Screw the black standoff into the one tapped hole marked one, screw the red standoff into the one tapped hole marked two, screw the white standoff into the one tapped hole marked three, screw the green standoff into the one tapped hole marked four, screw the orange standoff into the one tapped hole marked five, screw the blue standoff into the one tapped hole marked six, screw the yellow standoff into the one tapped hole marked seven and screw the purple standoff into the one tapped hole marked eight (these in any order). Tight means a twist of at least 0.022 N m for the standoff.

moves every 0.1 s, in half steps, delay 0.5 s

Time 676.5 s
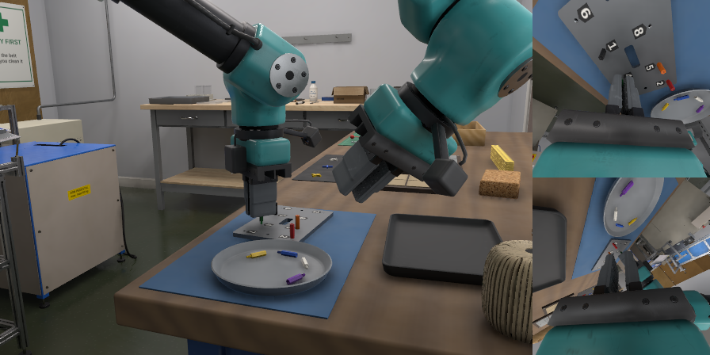C513 R520534377439573531422451462014 L494552415500600500536500407004

L500500500501606502500
L500500500501606502500
L499500498498604501500
L499500498498604501500
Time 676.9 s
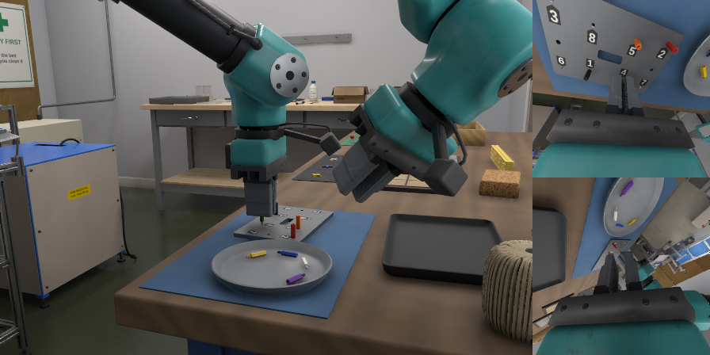C513 R520534377439573531422451462014 L495552415500600501468501405004

L500500500500604500500
L500500500500606500500
L500500500500604500500
L498500501500586500500
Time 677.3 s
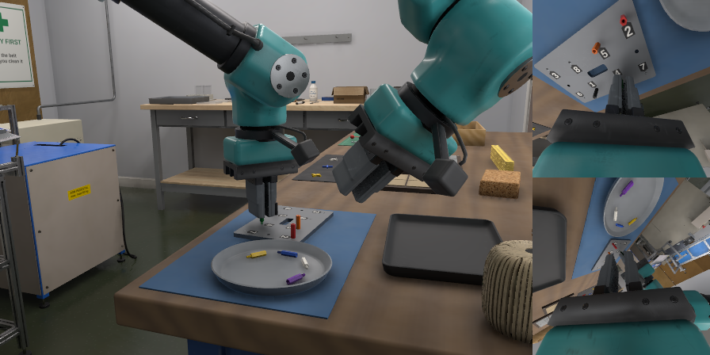C513 R520534377439573531422451462014 L495552415500600501406500466004

L498500501500562500500
L500500500500536500500
L500500500
hold
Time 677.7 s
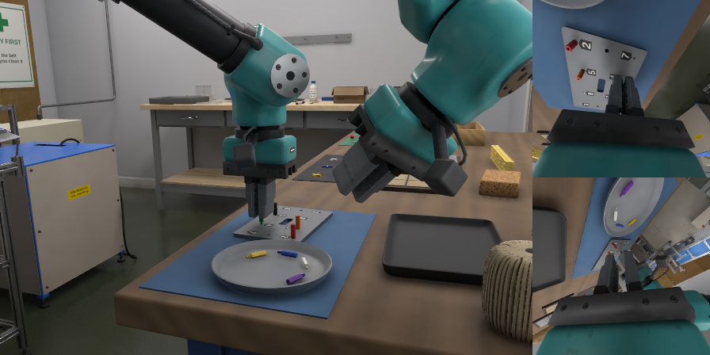C513 R520534377439573531422451462014 L495552415500600501406500534004

hold
L500500500500480500510
L500500500500456500508
L500500500500430500500
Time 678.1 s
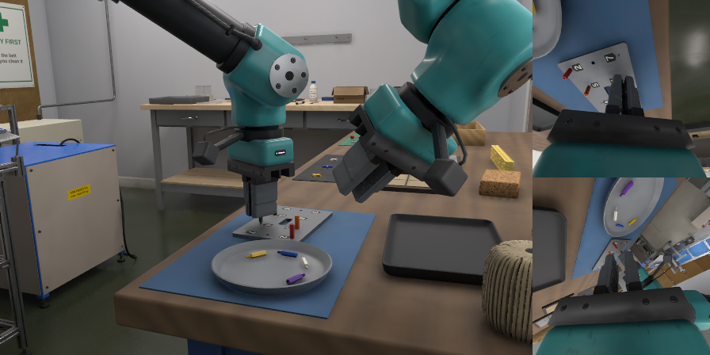C513 R520534377439573531422451462014 L495552415500600501441500581004

L500500500500408500500
L500500500500398500500
L500500500500394500500
L500500500500396500500
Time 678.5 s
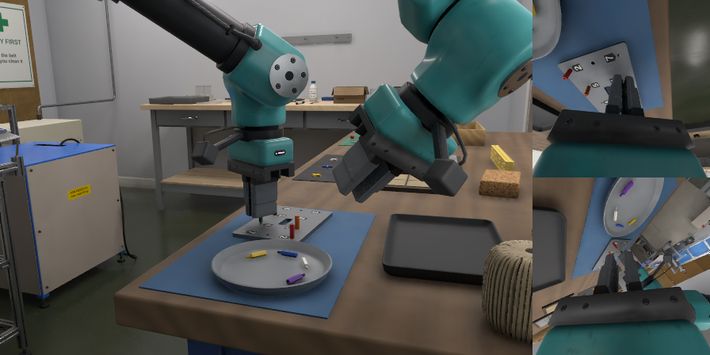C513 R520534377439573531422451462014 L495552415500600501437500578008

L500500500500394500500
L500500500500396500500
L500500500500396500500
L500500500500394500500
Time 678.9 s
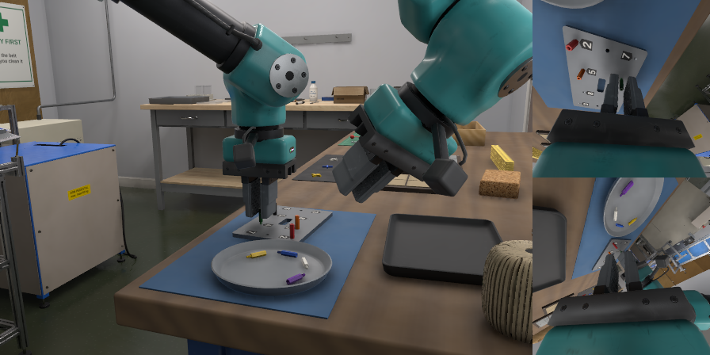C513 R520534377439573531422451462014 L495552415500600501403500524012

L500500500500396500500
L500500500500396500500
L500500500500396500500
L500500500500394500500
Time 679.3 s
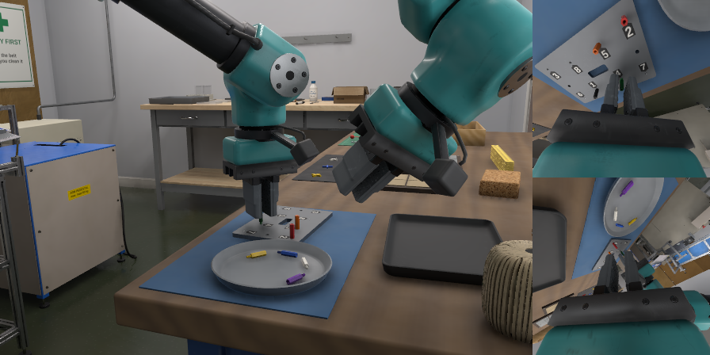C513 R520534377439573531422451462014 L495552415500600500414500448012

L500500500500394500500
L500500500500394500500
L500500500500394500500
L500500500500394500500
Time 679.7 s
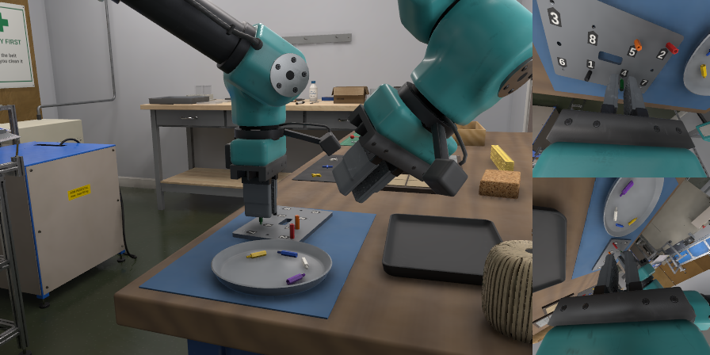C513 R520534377439573531422451462014 L495552415500600500477500403012

L500500500500394500500
L500500500502396499500
L500500500502396499500
L500500500500396500500
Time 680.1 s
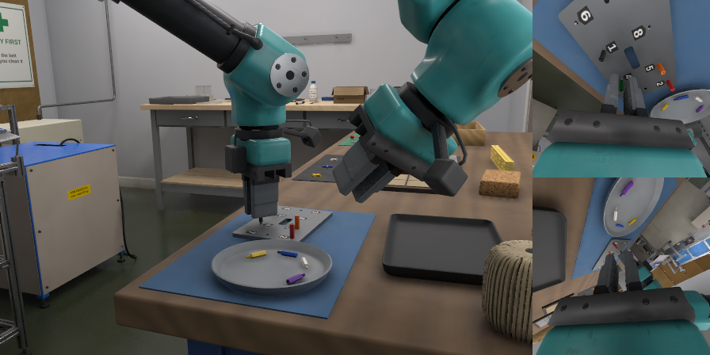C513 R520534377439573531422451462014 L495552415500600500554500416012

L500500500500394500500
L500500500500396500500
L500500500500398500500
L500500500500396500500
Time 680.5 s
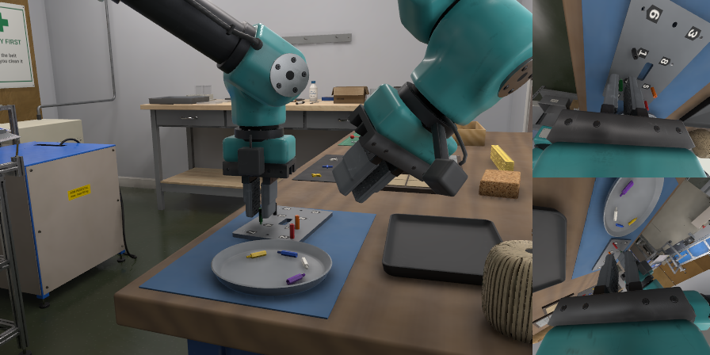C513 R520534377439573531422451462014 L495552415500600501598500481012

L500500500500394500500
L500500500502394499500
L500500500502412499500
L500500500500438500496
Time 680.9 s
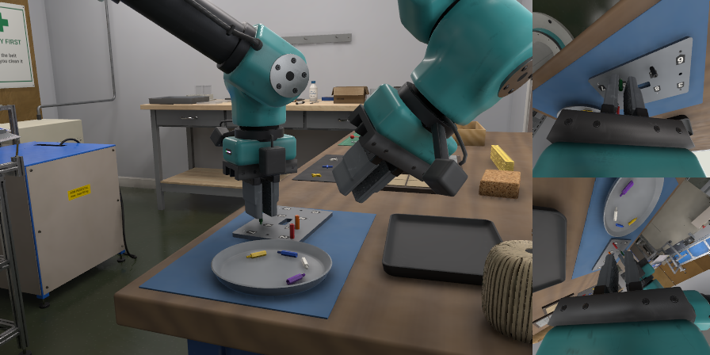C513 R520534377439573531422451462014 L495552415500600501582500557012

L500500500500478500500
L500500500500520500497
L500500500500560500500
L500500500500588500500
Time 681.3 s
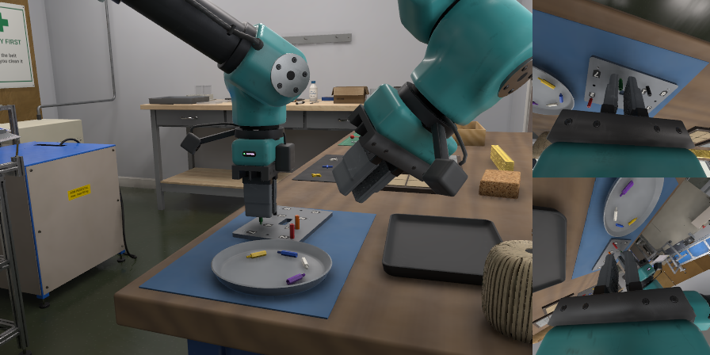C513 R520534377439573531422451462014 L494552415500600501517499599012

L500500500500602500497
L500500500500606500500
L500500500500606500500
L501500502498604501504
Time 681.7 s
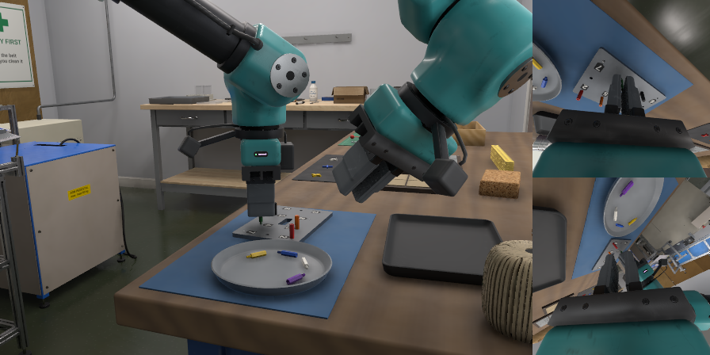C513 R520534377439573531422451462014 L495552415500600501498499600006

L501500502498604501500
L500500500500606500500
L500500500500604500500
L500500500500604500500
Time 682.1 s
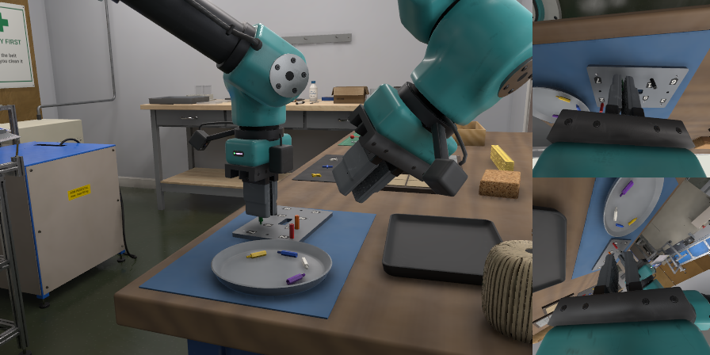C513 R520534377439573531422451462014 L495552415500600501565499576005

L500500500500604500500
L500500500500606500500
L500500500500604500500
L500500500500604500500
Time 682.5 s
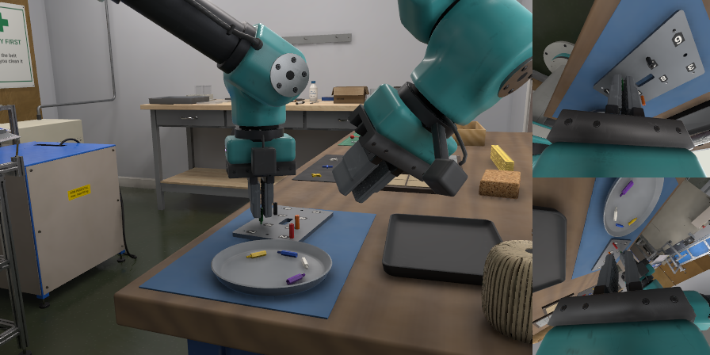C513 R520534377439573531422451462014 L495552415500600500600500506005

L500500500501604502500
L502500499501606502500
L502500499500604500500
L500500500500604500500
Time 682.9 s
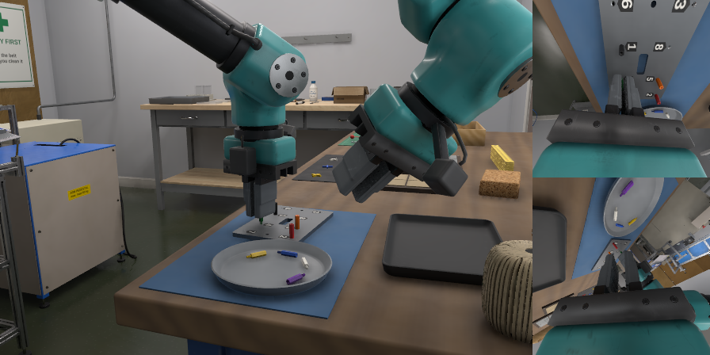C513 R520534377439573531422451462014 L494552415500600500581500441005

L500500500500606500500
L500500500498606501500
L500500500498606501500
L500500500500604500500
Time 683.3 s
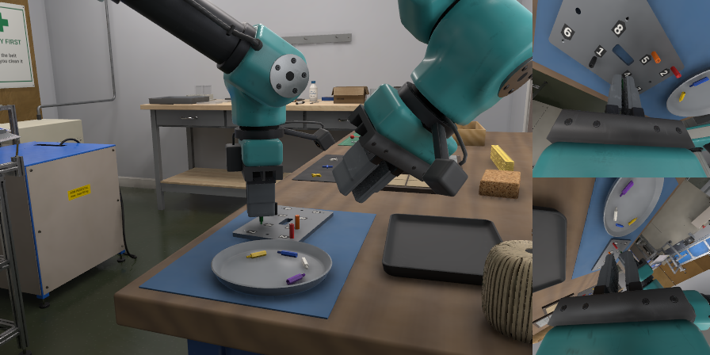C513 R520534377439573531422451462014 L494552415500600501504501400005

L500500500500606500500
L500500500500604500500
L500500500500604500500
L500500500500604500500
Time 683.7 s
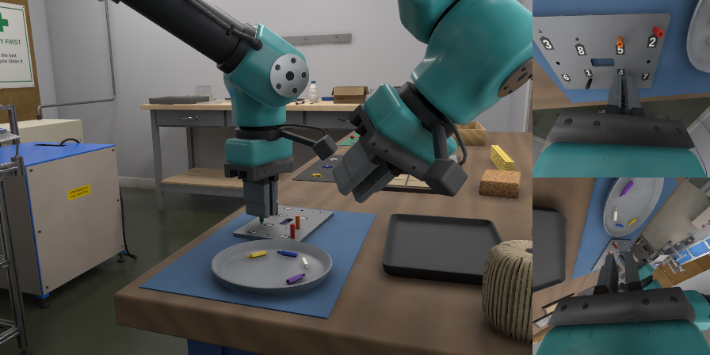C513 R520534377439573531422451462014 L495552415500600500431500427005

L499500498500606500500
L499500498500594500500
L500500500500572500500
L500500500500544500500
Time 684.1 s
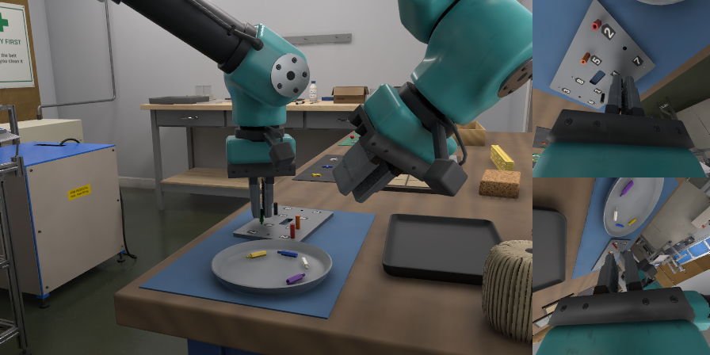C513 R520534377439573531422451462014 L495552415500600500401500489005

L500500500500520500500
hold
hold
L498500501500480500510
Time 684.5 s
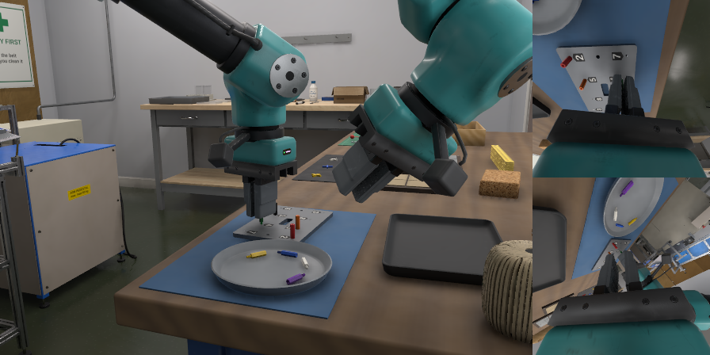C513 R520534377439573531422451462014 L495552415500600501421500562005

L498500501500456500507
L500500500500428500500
L502500499500408500500
L500500500500396500500
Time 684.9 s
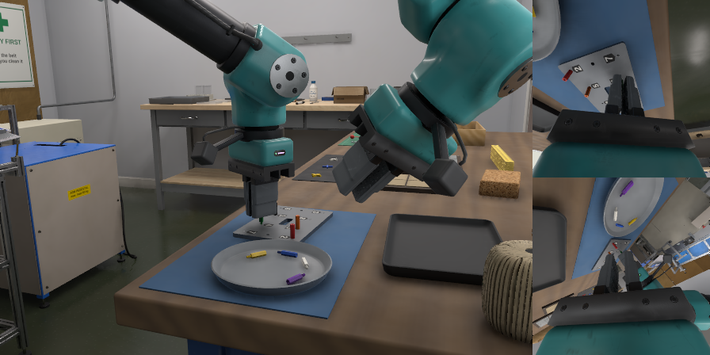C513 R520534377439573531422451462014 L495552415500600501442500582005

L500500500500396500500
L500500500500394500500
L500500500500396500500
L500500500500396500500
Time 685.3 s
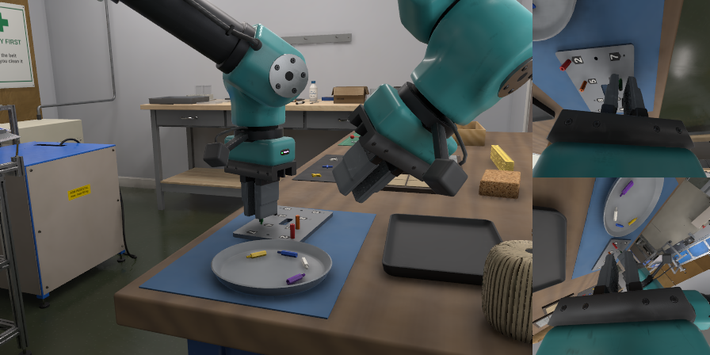C513 R520534377439573531422451462014 L494552415500600501420500560012

L500500500500396500500
L500500500500394500500
L500500500500396500500
L500500500500396500500
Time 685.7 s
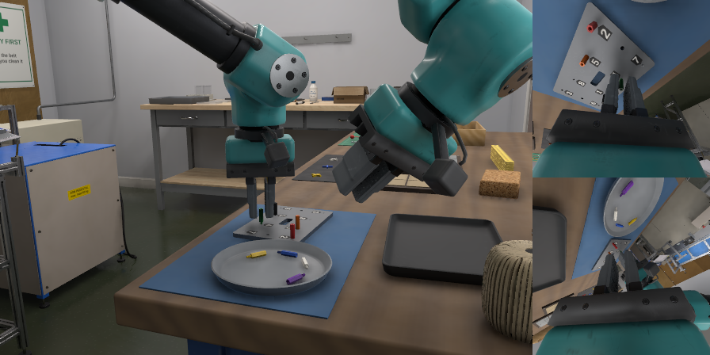C513 R520534377439573531422451462014 L495552415500600500401500485012

L500500500500396500500
L500500500500396500500
L500500500500396500500
L500500500500394500500
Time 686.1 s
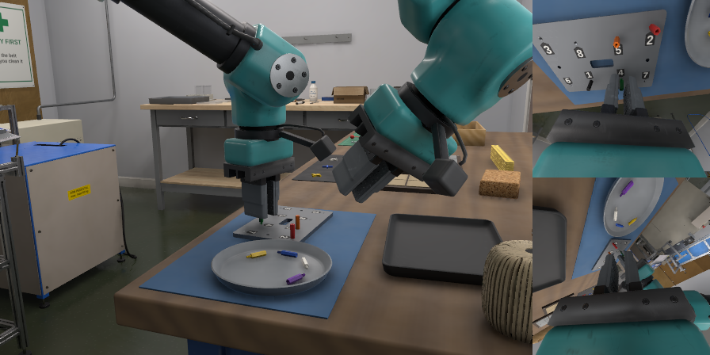C513 R520534377439573531422451462014 L495552415500600500442500419012

L500500500500394500500
L500500500500394500500
L500500500500396500500
L500500500500394500500
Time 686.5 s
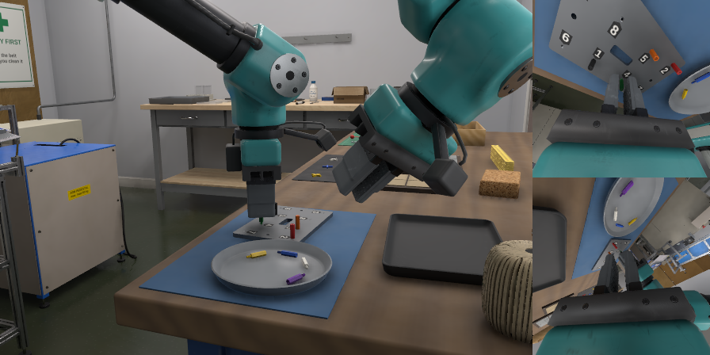C513 R520534377439573531422451462014 L495552415500600500517500402012

L500500500500394500500
L500500500500394500500
L500500500502394499500
L500500500502394499500
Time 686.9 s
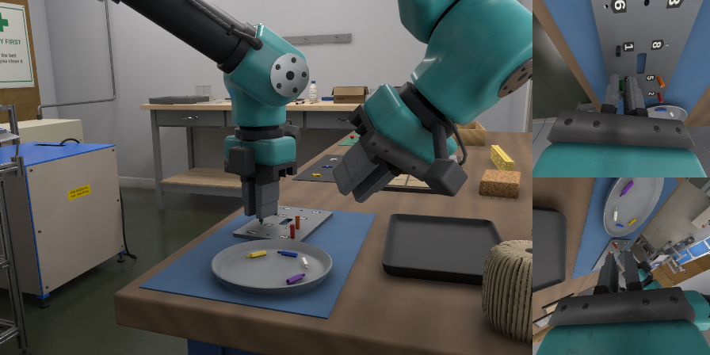C513 R520534377439573531422451462014 L495552415500600500582500443012

L500500500500396500500
L500500500500394500500
L500500500500396500500
L500500500500398500500
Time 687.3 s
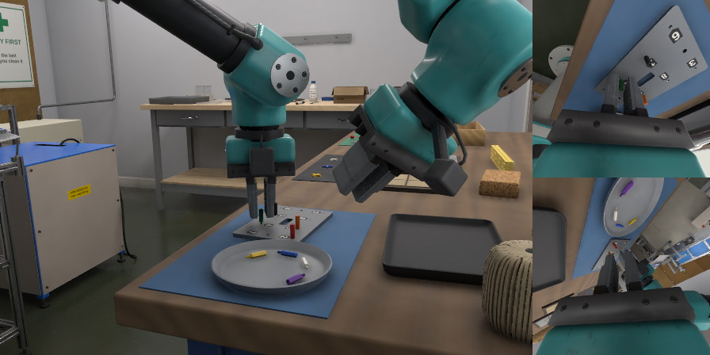C513 R520534377439573531422451462014 L495552415500600500598500520012

L500500500500412500500
L500500500500436500497
L500500500500478500497
L500502500500520500497
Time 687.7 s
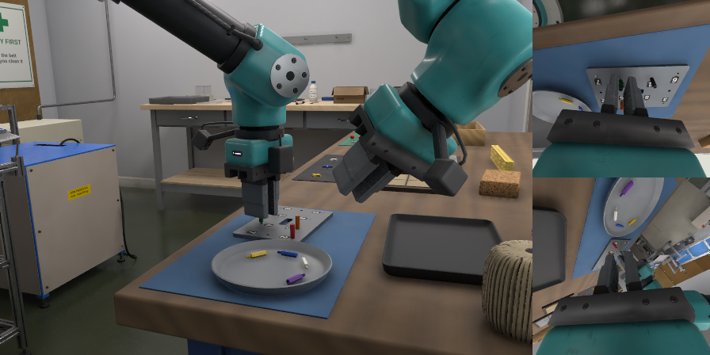C513 R520534377439573531422451462014 L495552415500600501553500585012

L500502500500558500497
L500500500500588500500
L500500500500602500500
L500500500500606500497
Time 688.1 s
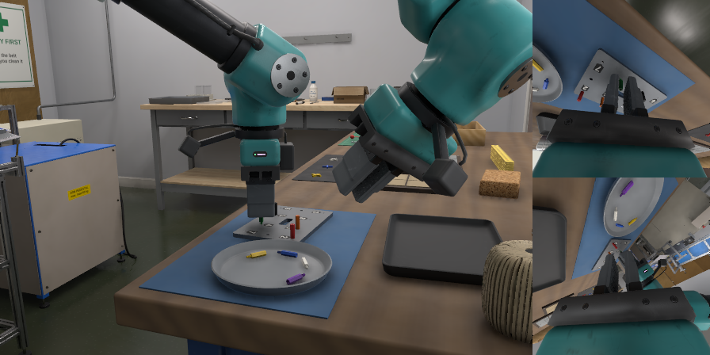C513 R520534377439573531422451462014 L495552415500600500497500600012

L500500500500604500500
L500500500500604500500
L500500500500604500500
L500500500498606501497
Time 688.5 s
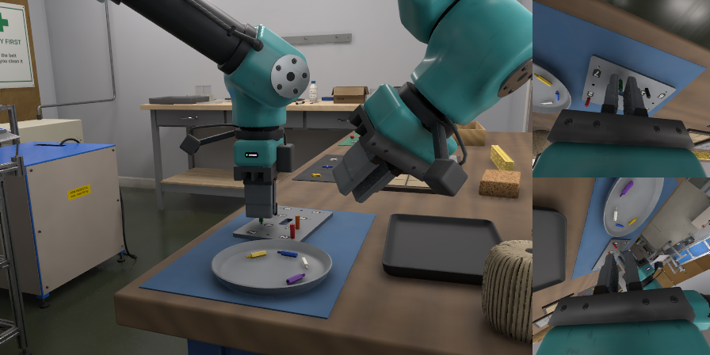C513 R520534377439573531422451462014 L495552415500600500520500598012

L500500500498606501500
L500500500500604500500
L500500500500604500504
L500500500501604502500
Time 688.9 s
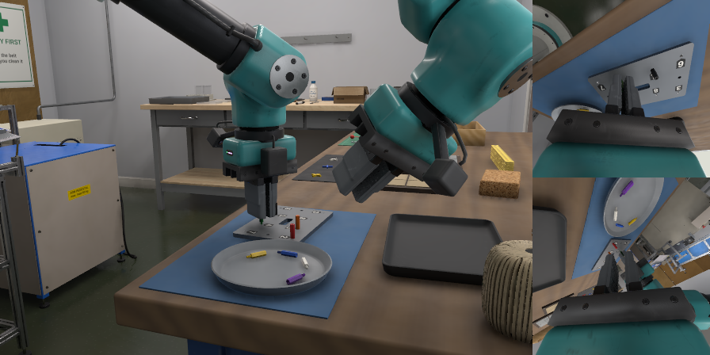C513 R520534377439573531422451462014 L495552415500600501584499554005

L500500500500606500500
L500500500500606500500
L500500500500604500500
L500500500501604502500
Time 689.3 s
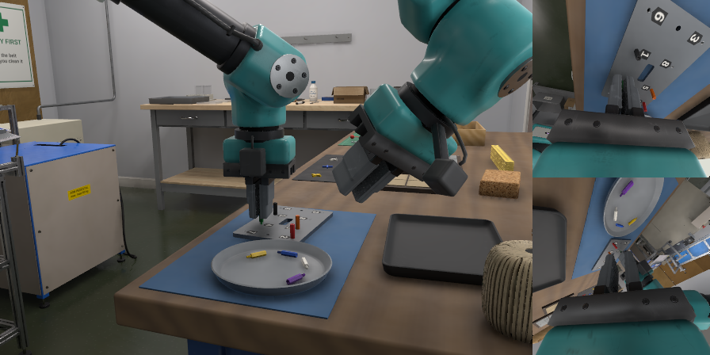C513 R520534377439573531422451462014 L495552415500600500594500467005

L500500500501606502500
L500500500500606500500
L500500500500604500500
L498500501500604500500
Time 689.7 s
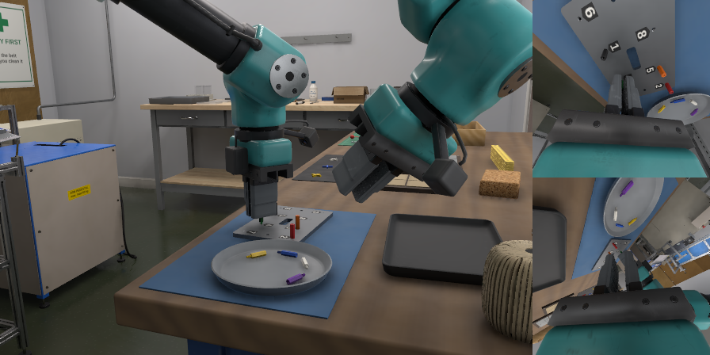C513 R520534377439573531422451462014 L495552415501600500551500414005

L501500502500604500500
L501500502500606500500
L500500500501606502500
L500500500500606500500
